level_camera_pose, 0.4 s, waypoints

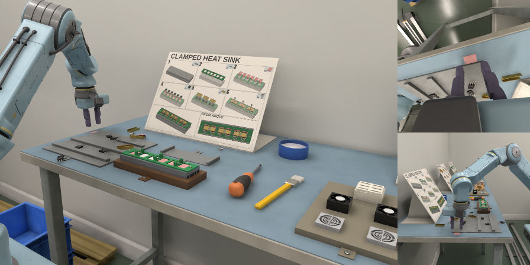R -364 302 1122, 4 100 2, 59 -5 81, 29. Base. Camera 335, 0 28 96, 100 -2 0
R409575531504600502559495581029 B500500500

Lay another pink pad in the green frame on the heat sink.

R409583531509600497558497581033
